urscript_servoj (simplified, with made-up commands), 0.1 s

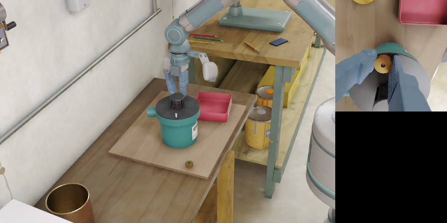R joints -8 41 88 0 50 -83, 639 89 170, 0 0 -100, -100 -2 0, 25. Torso joints 204. Base. Camera -58 1294 1017, 45 -70 -55, -86 -50 -6
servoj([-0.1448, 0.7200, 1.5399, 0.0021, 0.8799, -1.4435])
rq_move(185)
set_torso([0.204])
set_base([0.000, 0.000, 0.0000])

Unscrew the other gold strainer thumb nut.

servoj([-0.1348, 0.7251, 1.5278, 0.0022, 0.8971, -1.9856])
rq_move(255)
set_base([0.000, 0.000, -0.0002])
